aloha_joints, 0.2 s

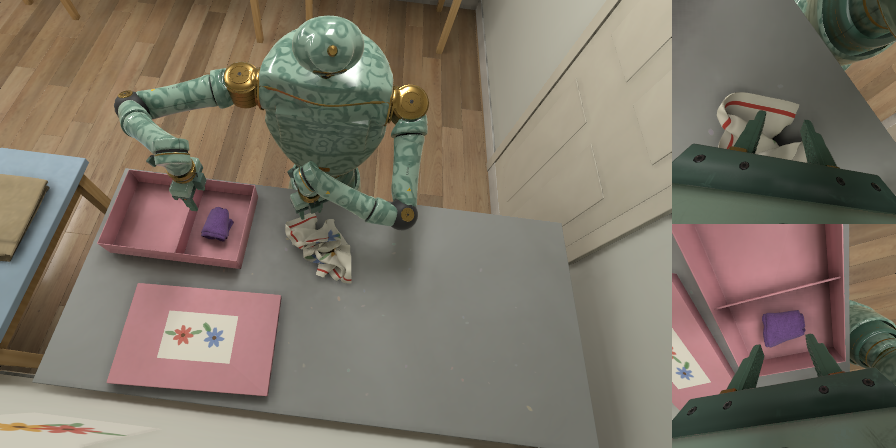R joints 91 71 -61 124 148 -137 15, 415 -327 181, 2 -1 -100, -100 -1 -2, 59. L joints 76 10 -77 118 122 -139 8, 348 -10 48, 0 0 -100, -54 84 0, 50. Torso joints 234. Base. Camera 881 88 1112, -43 -1 -90, -12 99 5
[1.318, 0.169, -1.352, 2.064, 2.136, -2.428, 0.148, 0.45, 1.590, 1.234, -1.058, 2.166, 2.582, -2.390, 0.255, 0.54, 0.234, 0.000, 0.000, 0.000]

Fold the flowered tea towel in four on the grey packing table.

[1.248, 0.173, -1.375, 2.047, 2.031, -2.401, 0.086, 0.45, 1.593, 1.234, -1.058, 2.167, 2.584, -2.392, 0.257, 0.54, 0.233, 0.000, 0.000, 0.000]
